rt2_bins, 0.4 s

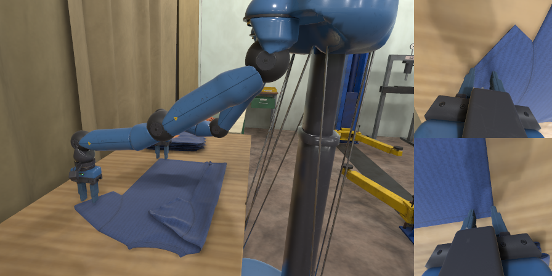R 580 -311 28, 1 0 -100, 100 1 1, 36. L 690 168 28, 0 0 -100, -100 -1 0, 36. Base. Camera 99 944 535, 18 -94 -29, -98 -19 2

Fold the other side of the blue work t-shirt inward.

0 127 128 124 128 128 128 157 128 128 123 128 128 128 157 128 128 128
